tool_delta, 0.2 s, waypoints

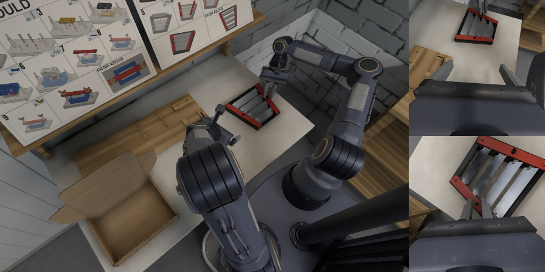R 326 891 709, -9 90 -43, -98 -1 19, 20. L 105 777 459, 44 71 55, 78 0 -62, 110. Base. Camera 1755, 4 88 48, 100 -4 0

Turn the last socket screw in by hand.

R499499502525467423500 L500500500 B500500500
